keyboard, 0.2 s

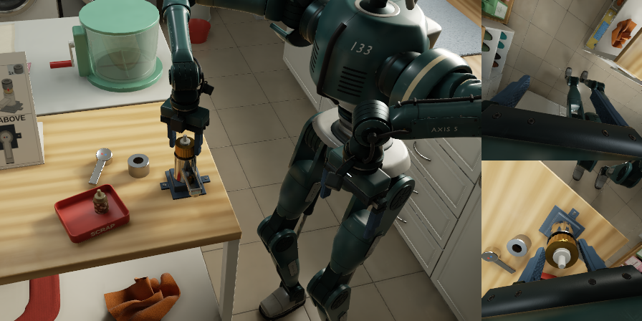R -83 892 1058, 0 100 1, 92 0 -39, 60. L 249 736 706, 0 100 0, -56 0 83, 110. Base. Camera 1023, 4 66 75, 100 -7 0

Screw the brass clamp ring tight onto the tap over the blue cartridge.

R> x22
